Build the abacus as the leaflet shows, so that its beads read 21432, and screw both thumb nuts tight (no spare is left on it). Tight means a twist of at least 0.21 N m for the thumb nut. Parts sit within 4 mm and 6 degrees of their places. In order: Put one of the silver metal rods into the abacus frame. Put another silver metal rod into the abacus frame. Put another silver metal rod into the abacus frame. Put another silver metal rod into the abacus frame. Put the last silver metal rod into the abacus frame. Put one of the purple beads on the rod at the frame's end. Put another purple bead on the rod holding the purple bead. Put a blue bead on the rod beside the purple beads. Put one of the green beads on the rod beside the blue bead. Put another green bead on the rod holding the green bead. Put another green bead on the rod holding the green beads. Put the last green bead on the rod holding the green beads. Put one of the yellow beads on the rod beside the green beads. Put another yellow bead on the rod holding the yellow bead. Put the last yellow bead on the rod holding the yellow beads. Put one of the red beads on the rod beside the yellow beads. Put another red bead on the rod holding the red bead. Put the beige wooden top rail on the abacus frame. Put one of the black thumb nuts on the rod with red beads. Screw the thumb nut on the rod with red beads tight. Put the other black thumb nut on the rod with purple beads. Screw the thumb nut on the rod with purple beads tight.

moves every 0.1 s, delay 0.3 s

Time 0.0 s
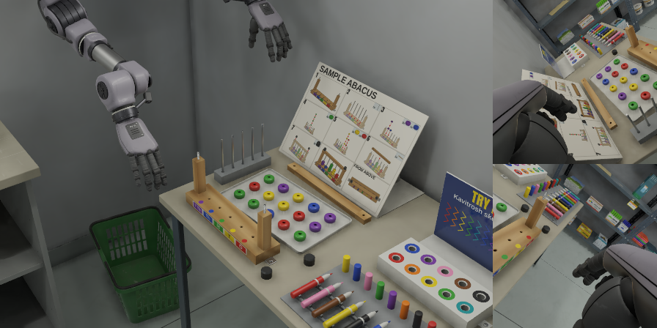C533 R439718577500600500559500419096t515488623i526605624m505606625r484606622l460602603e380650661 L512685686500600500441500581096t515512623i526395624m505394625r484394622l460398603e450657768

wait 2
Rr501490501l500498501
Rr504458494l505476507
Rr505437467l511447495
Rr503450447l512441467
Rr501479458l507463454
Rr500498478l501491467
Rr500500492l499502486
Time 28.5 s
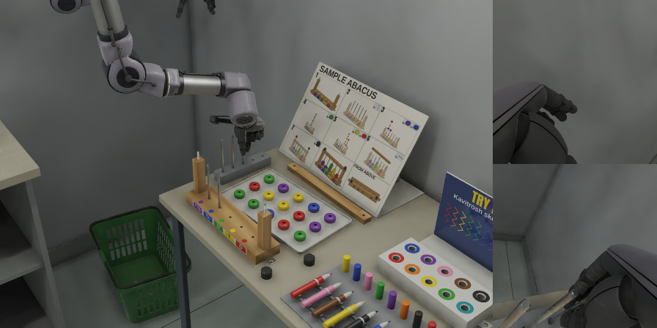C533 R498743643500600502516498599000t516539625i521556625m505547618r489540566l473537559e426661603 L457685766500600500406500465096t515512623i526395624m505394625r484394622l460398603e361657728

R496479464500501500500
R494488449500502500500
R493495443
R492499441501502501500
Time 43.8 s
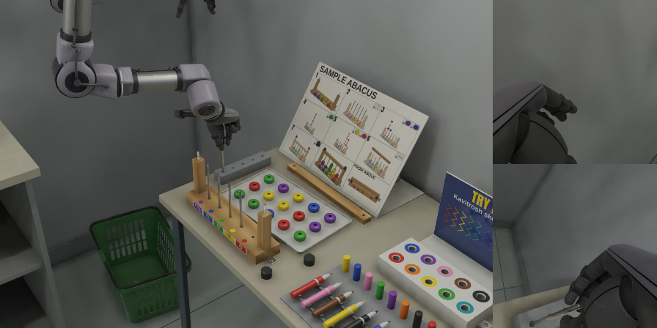C533 R483735633515599497524499597012t515534623i522561625m505561625r489540565l473537559e399660594 L457685766500600500406500465096t515512623i526395624m505394625r484394622l460398603e361657728

Ri500501501
hold
Rt500503501i500498500m500497500
Ri500498500m500495498
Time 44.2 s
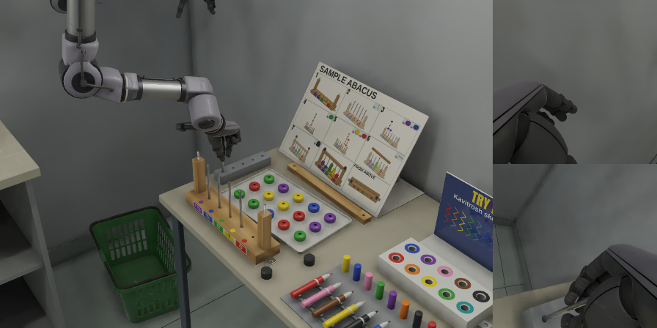C533 R483742633515599497524499597011t515535624i522561625m505561625r489540566l473538559e402660595 L457685766500600500406500465096t515512623i526395624m505394625r484394622l460398603e361657728

Rt501505500i500498500m500495498
Ri500498500m500495498
Ri500498500m500495497
Ri500497500m500495498
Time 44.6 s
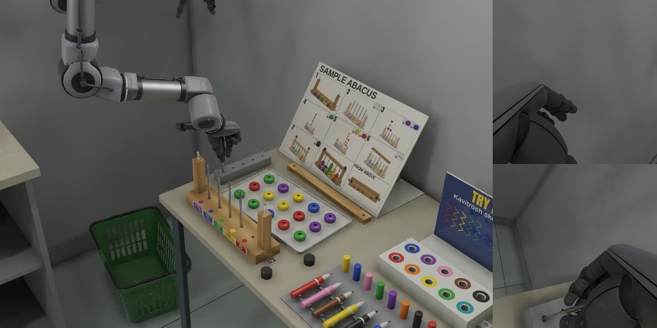C533 R483742633515599497524499597009t515535625i522560625m505558625r489540566l473538560e401660595 L457685766500600500406500465096t515512623i526395624m505394625r484394622l460398603e361657728

Ri500497499m500495497
Ri500496499m500495497
Rt500502499i500495498
Rt500503499i500496499m500498498
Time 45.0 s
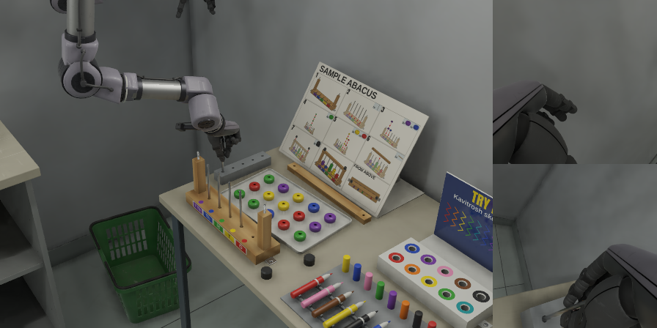C533 R483742633515599497524499597001t516538625i521557626m505551622r489540566l473538560e401660595 L457685766500600500406500465096t515512623i526395624m505394625r484394622l460398603e361657728

Rt501504499i500496499
Rt501505498
Rt501506499i500496499
Rt501506498i500495498
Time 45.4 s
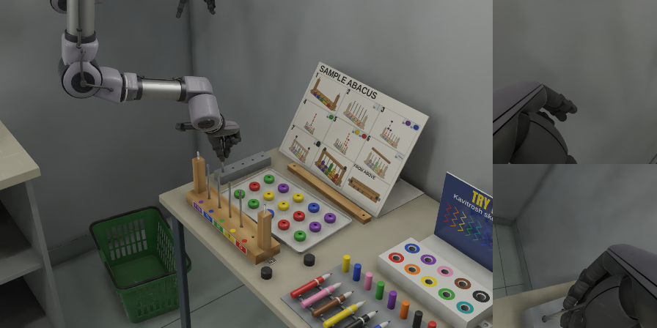C533 R483742633515599497524499597000t516538625i521555625m505547619r489540566l473538560e401660595 L457685766500600500406500465096t515512623i526395624m505394625r484394622l460398603e361657728

R500498500
R500495500
R500485500
R501474498
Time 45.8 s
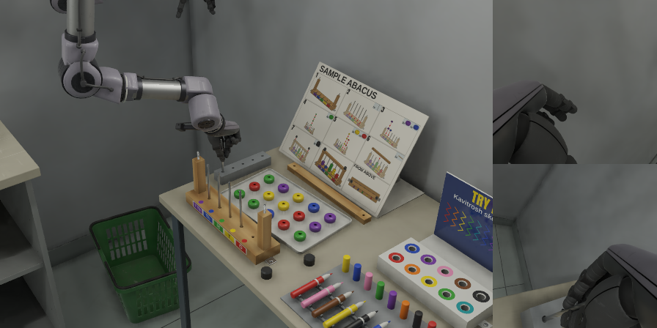C533 R483742633515599497524499597000t516539625i521555625m505547618r489540566l473538560e401660595 L457685766500600500406500465096t515512623i526395624m505394625r484394622l460398603e361657728

R506465490
R511463479
R519471467500499500500
R523483459
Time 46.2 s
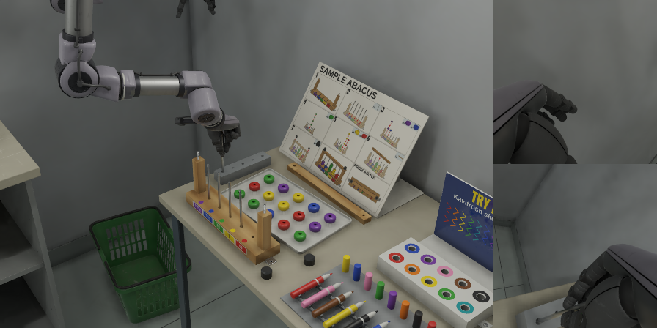C533 R483736632515599497524499597000t516538624i521555625m505547618r489540566l473538560e399660594 L457685766500600500406500465096t515512623i526395624m505394625r484394622l460398603e361657728

R527489454501499500500
R526491453501499500500
R523494452
R520498450500499500500
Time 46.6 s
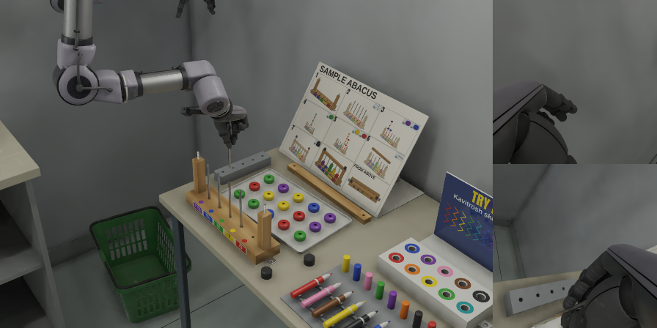C533 R491724618515599497523499597000t516539624i521555625m505547618r489540566l473538560e407656572 L457685766500600500406500465096t515512623i526395624m505394625r484394622l460398603e361657728

R516502448
R513505447500499499500
R507508448
R504510447500499500500
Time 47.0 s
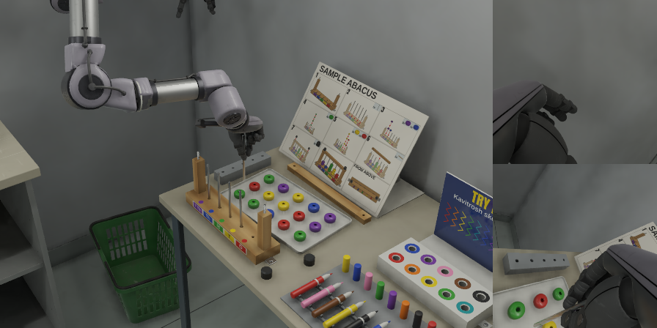C533 R499722600515599498522498597000t516539624i521555625m505547618r489540566l473538560e415649556 L457685766500600500406500465096t515512623i526395624m505394625r484394622l460398603e361657728

R503511449
R503510452500499500500
R502509461
R502507471
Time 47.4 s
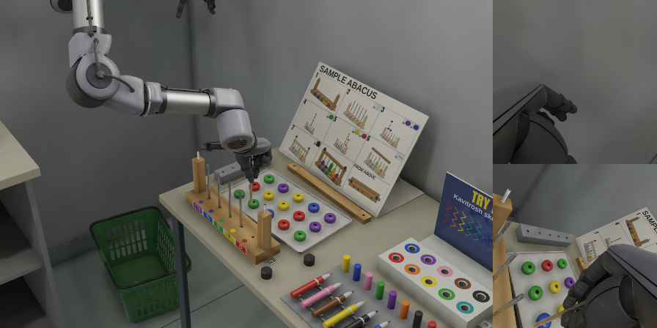C533 R503725578516599499521498598000t516539624i521555625m505547618r489540566l473538560e423639542 L457686766500600500406500465096t515512623i526395624m505394625r484394622l460398603e361657728

R501503485
hold
hold
hold
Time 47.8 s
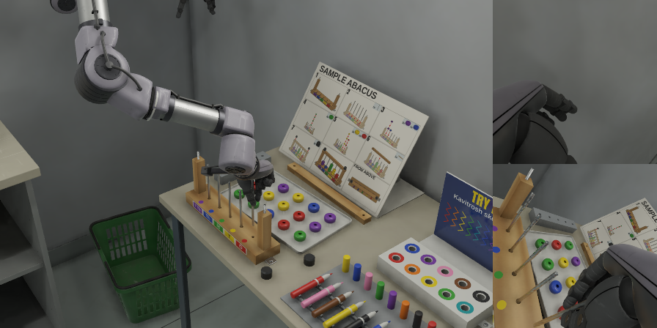C533 R504728561516599499520498598000t516539624i521555625m505547618r489540566l473538560e429634538 L457686766500600500406500465096t515512623i526395624m505394625r484394622l460398603e361657728

hold
hold
R500506501
R499511502
R499514503
